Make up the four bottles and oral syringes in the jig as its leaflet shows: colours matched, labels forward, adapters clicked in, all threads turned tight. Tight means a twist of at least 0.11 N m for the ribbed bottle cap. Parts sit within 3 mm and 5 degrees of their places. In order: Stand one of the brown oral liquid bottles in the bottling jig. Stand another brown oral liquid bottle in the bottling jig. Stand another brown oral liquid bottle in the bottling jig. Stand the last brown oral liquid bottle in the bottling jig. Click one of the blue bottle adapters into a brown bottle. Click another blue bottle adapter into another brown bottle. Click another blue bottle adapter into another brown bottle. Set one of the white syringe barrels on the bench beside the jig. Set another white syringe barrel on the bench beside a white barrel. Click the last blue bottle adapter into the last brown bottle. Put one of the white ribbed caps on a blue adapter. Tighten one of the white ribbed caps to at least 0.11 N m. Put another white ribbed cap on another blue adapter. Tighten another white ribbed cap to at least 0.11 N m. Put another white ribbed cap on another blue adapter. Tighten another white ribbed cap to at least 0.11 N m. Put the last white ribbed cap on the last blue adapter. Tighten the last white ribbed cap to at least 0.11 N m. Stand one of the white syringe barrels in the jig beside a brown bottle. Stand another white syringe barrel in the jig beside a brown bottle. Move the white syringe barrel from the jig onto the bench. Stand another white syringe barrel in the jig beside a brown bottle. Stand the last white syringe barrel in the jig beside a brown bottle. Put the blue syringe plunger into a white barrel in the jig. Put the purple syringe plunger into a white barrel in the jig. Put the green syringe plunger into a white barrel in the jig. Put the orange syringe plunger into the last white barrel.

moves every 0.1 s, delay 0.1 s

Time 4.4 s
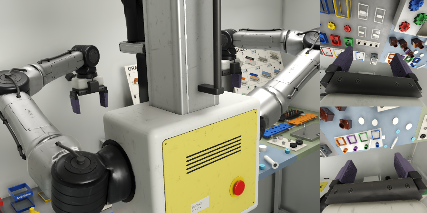C517 R558585574500600500579500561094e620543521 L436589545500600500579500561094e401555472

hold
R500499500 L500499500
R500497500e500497500 L500497500e500497500
R500493500e500493500 L500493500e500493500
R500489500e500489500 L500489500e500489500
R500486500e500486500 L500486500e500486500
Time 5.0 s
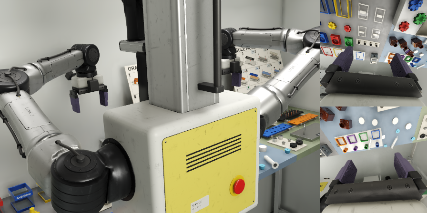C517 R558582574500600500579500561094e620540521 L436587545500600500579500561094e401552472

R500484500e500483500 L500484500e500483500
R500480500e500481500 L500481500e500481500
R500477500e500479500 L500477500e501479500
R500476500e499478500 L500475500e501478500
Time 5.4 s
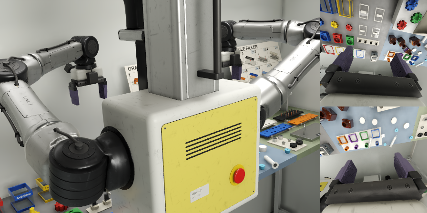C517 R558574574500600500579500561094e620532521 L436579545500600500579500561094e401544472

R500477500e499478500 L500477500e501478500
R500478500e500479500 L500479500e501479500
R500480500e500480500 L500480500e500480500
R500480500e500480500 L500479500e500480500
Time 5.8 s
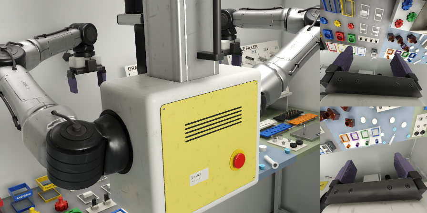C517 R558565574500600500579500561094e620523521 L436569545500600500579500561094e401534472

R500481500e500481500 L500481500e500481500
R500482500e500481500 L500482500e500481500
R500481500e500481500 L500481500e500481500
R500480500e500481500 L500480500e500481500
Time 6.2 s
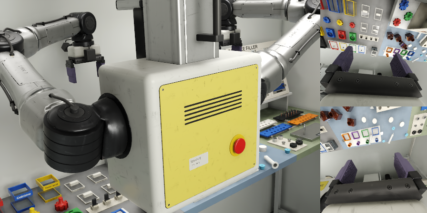C517 R558558574500600500579500561094e620517521 L436562545500600500579500561094e401528472

R500480500e500481500 L500480500e500481500
R500481500e500481500 L500481500e500481500
R500481500e500481500 L500481500e500481500
R500483500e500481500 L500483500e500482500
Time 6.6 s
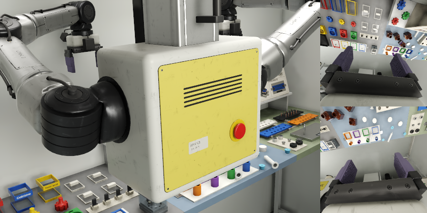C517 R558548574500600500579500561094e620506521 L436552545500600500579500561094e401518472

R500483500e500481500 L500482500e500482500
R500481500e500481500 L500481500e500481500
R500480500e500481500 L500480500e500480500
R500482500e500481501 L500482500e500481500
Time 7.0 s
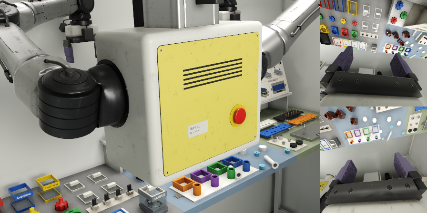C517 R558540574500600500579500561094e620498521 L436544545500600500579500561094e401510472

R500480500e500481500 L500481500e500480500
R500481500e500481500 L500481500e500481500
R500481500e500481500 L500481501e500481500
R500481500e500481500 L500481500e500481500
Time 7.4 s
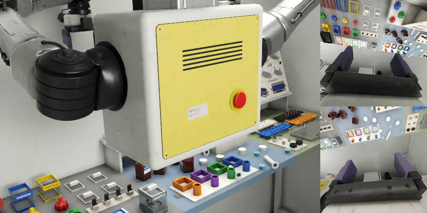C517 R558532574500600500579500561094e620490521 L436536545500600500579500561094e401502472

R500480500e500481500 L500480500e500481500
R500481500e500481500 L500481500e500481500
R500481500e500480500 L500481500e500481500
R500481500e500480500 L500481500e500481500
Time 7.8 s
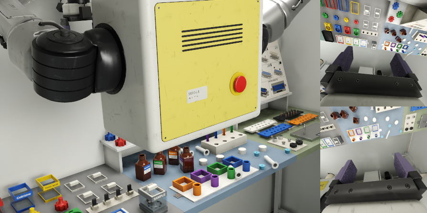C517 R558523574500600500579500561094e620482521 L436528545500600500579500561094e401493472

R500481500e500481500 L500481500e500481500
R500482500e500482501 L500482500e500481500
R500481500e500481500 L500481500e500481500
R500480500e500480500 L500480500e500480500
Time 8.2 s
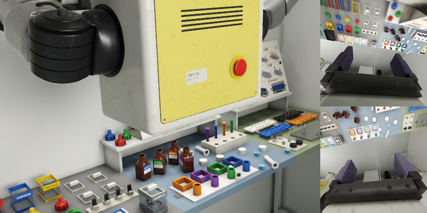C517 R558515574500600500579500561094e620474521 L436520545500600500579500561094e401485472

R500480500e500480500 L500480500e500480500
R499479502e500480500 L500473502e500477499
R498499504 L498497504501500500500
R499497503
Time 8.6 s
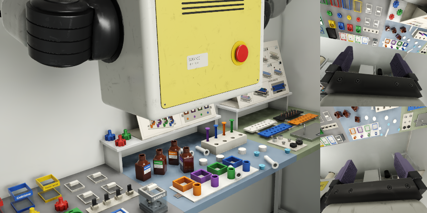C517 R558511574500600499579500561094e620470521 L436518544500600498579502561094e401483472

hold
hold
hold
L500500501500500500500
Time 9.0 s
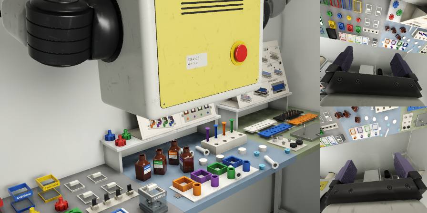C517 R558511574500600500579500561094e620470521 L436518544500600498579501561094e401483472

L500504501
L500507501
L500509500
hold
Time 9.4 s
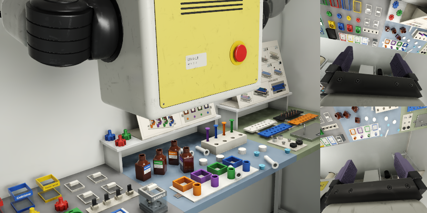C517 R558511574500600500579500561094e620470521 L436520544500600498579501561094e400485473

hold
hold
hold
R495517495500500500466 L493513492500502500500
R490535490 L486527484500504500500
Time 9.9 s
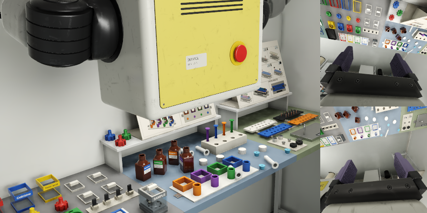C517 R558511574500600500579500561094e620470521 L436521544500600498579501561094e400485473

R485549485 L480538476500506500500
R484552484500501500500 L479540475501507500500
R483555484 L477543473500507500500e471521476
R483556483 L477544472500507500500e473521475
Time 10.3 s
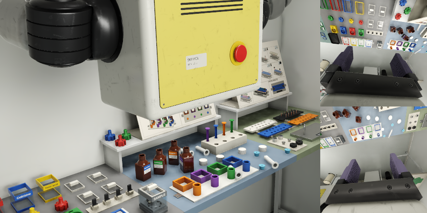C517 R552532568501600500579500561066e621478526 L428538534500600498584501554094e386495462

R483556483 L477544473500507500500e474522473
R484556483500501500500 L477544473500507500500e477523474
R484555484 L477543473500507500500e479522473
R484554484 L478542474500507500500e481523473
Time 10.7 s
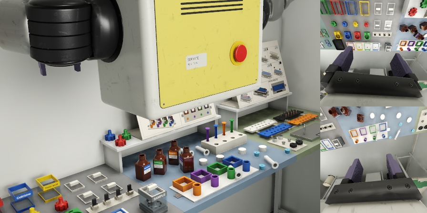C517 R545557561501600500580499560060e619491535 L418557522499600499590501544094e376505451

R485549486 L480538476500506500500e484520475
R487543487e503586503 L482534479500505500500e488516478
R488543488500501501500e499586495 L482533480500505500500
R485547486e490576494 L480537477500506500500
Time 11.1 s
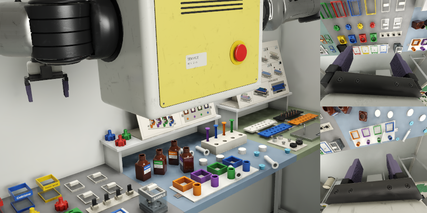C517 R539577554500600500580500560060e618525538 L410573512500600499593501536094e371512441

R484553484e486568491 L478541475501507500500
R483556484 L477545473500507500500
R484557483500501500500 L477544472500507500500
R484556484 L478543473500507500500
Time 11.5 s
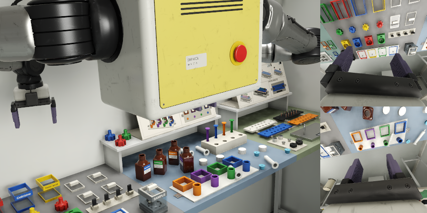C517 R533600548500600500581501559060e612552533 L401591501500600499596501527094e367521429

R484553484 L479541474500507500500
R486546486 L481535478501505500500
R490534490 L486526484501504500500
R495517495 L493513492
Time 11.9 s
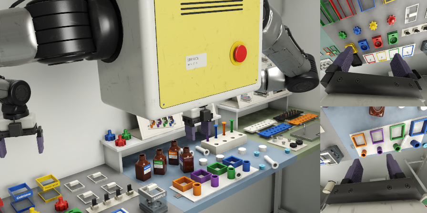C517 R526622541500600500581500559060e606567527 L393607490500600500598500518094e366528420

hold
hold
hold
R500500500 L500500500
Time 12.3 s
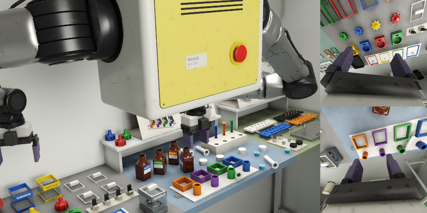C517 R526624540500600500581500559060e606567527 L392609489500600500599500517094e366528419

hold
R500497500e500497500 L500497500e500494502
R500490500e500491500 L500490500e500488502
R500482501e500483500 L500482501e500482501
R500476501e500478501 L500476500e500478500
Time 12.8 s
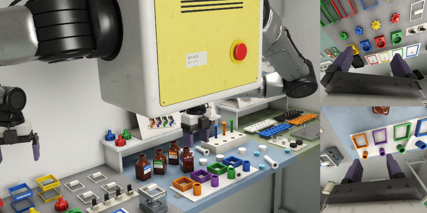C517 R526621540500600500581500559060e606564527 L392606489500600500599500517094e366524420

R500474500e500476501 L500473500e499476499
R500476500e500478501 L499476500e500478499
R500479500e500480500 L500480500e500480500
R500481500e500481500 L500482500e500481501
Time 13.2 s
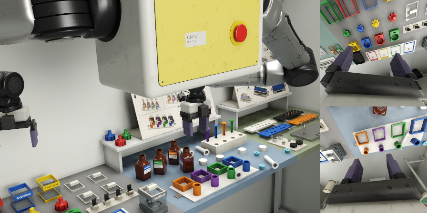C517 R526611540500600500581500559060e606554527 L392596489500600500599500517094e366514419

R500482500e500481500 L500481500e500481501
R500484500e499482499 L500483500e500482501
R500490500e499485498 L500490500e501486502
hold
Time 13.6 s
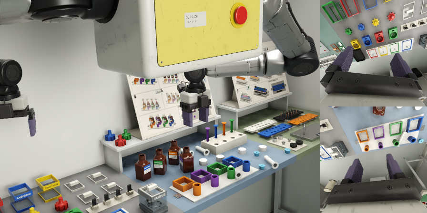C517 R526603540500600500581500559060e606547527 L392588489500600500599500517094e366507420

hold
hold
hold
hold
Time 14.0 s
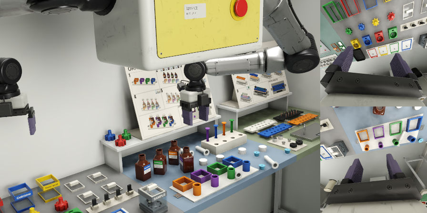C517 R526603540500600500581500559060e606546526 L392588489500600500599500517094e366506420

R500499500 B500497502
B500487507
B500473515
B499460522
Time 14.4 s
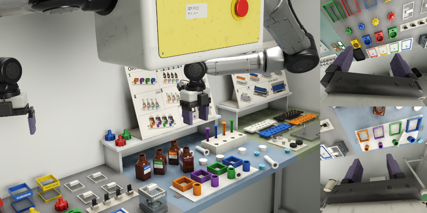C517 R526603542499600500580501560060e608546532 L393588489500600500598500518094e370506420

B499449528
L501500500 B498442532
B496438534
B494438534
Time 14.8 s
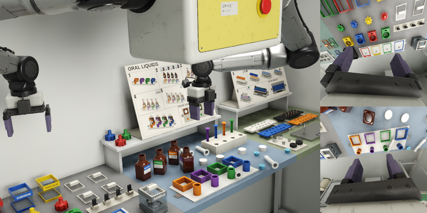C517 R534603555500600500576500565060e615546548 L405588492500600500597500525094e385506421

B493442532
B493450528
B494461522
B495474515
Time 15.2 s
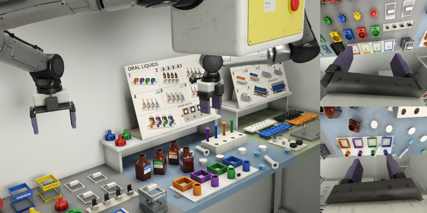C517 R544603571500600500569500572060e624546571 L421588496500600500594500534094e408506423

B497488508
hold
hold
hold
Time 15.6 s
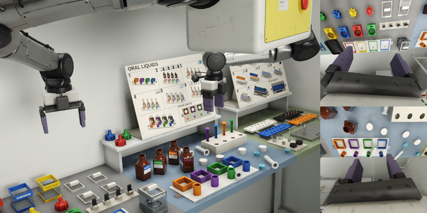C517 R546603575500600500567501574060e627546578 L425588496500600500593500537094e415506423

hold
hold
R488508504500509500500
R476517508500520500500
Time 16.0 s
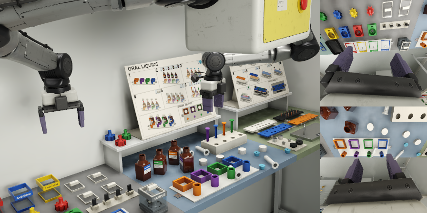C517 R545603575500600500568500573060e625548577 L425588496500600500593500537094e415506423

R464526510500529500500
R459530513500535500500
R455532514500537500500
R454532515500538500500
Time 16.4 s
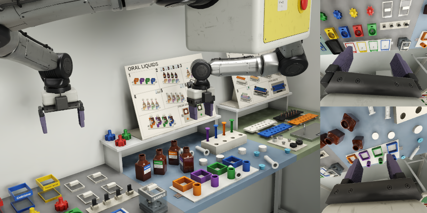C517 R530615579500600499593500537060e608564569 L425588496500600500593500537094e415506423

R454532514501538500500
R457531513501536500500
R468529511501529500500
R480524508501521500500
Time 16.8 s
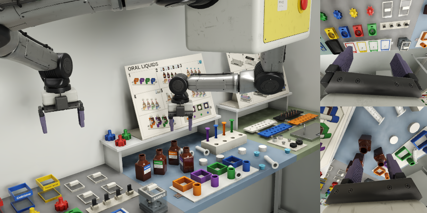C517 R511628584500600500599500484060e587574560 L425588496500600500593500537094e415506423

R491514504501512500500
R497505501
hold
hold
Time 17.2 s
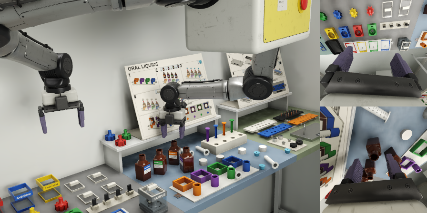C517 R507633585500600500595500469060e583575558 L425588496500600500593500537094e415506423

R501511501
R501523501
R501529500
R500528500
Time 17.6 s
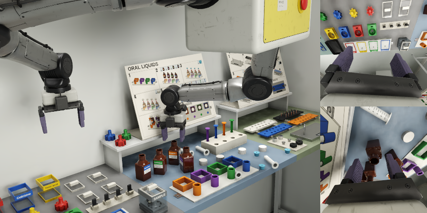C517 R507640586501600500595500470060e581576557 L425588496500600500593500537094e415506423

R501526501
R501523501
R500515500
hold
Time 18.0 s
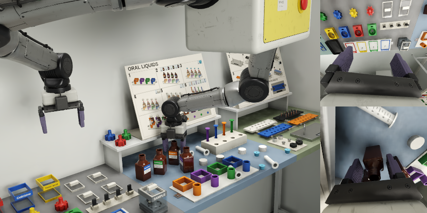C517 R508651586500600500595500470060e577576555 L425588496500600500593500537094e415506423

hold
R501499500500500500460
R501500500499500500460
R500500500499500500460
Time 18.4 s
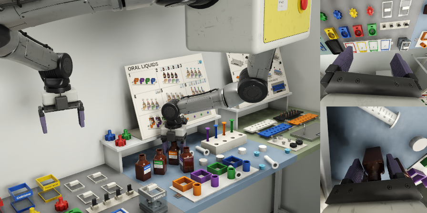C517 R507651586500600500595500470060e577576555 L425588496500600500593500537094e415506423

R500500500500500500460
R500500500500500500460
R500500500500500500490
R500500500500501500490
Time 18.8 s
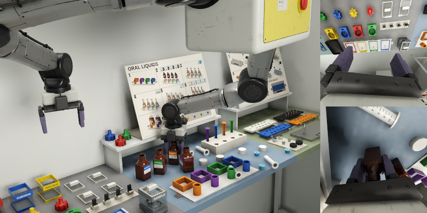C517 R508651586500600500595500470042e577576555 L425588496500600500593500537094e415506423

R500500500500501500490
R500500500500500500490
hold
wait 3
R500484500e509498505
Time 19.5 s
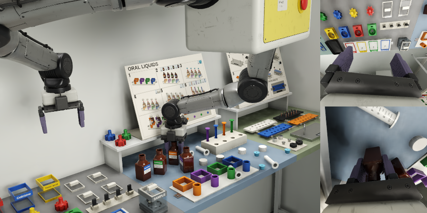C517 R508651586500600500595500469042e577576555 L425588496500600500593500537094e415506423

R500466499e515497508
R500452500e517496509
R499447498500499500500e515495509
R500448490500495500500
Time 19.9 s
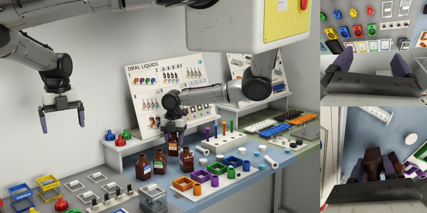C517 R508636585500600500595500469042e584575559 L425588496500600500593500537094e415506423

R502455479500489500500
R503473463500480500500
R503490450500473500500
R504499444500470500500
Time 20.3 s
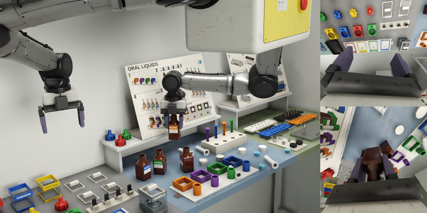C517 R509620574500600501600500491042e590574559 L425588496500600500593500537094e415506423

R505501443499470500500
R505500444499470500500
R504502444500471500500
R503507447500472500500e499502494
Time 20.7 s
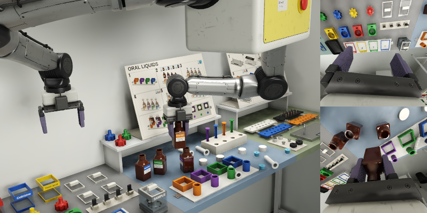C517 R512620550499600500594500535042e593576555 L425588496500600500593500537094e415506423

R503516454500476499500e497503494
R502529472500484500500
R501540488499493500500
R500541497
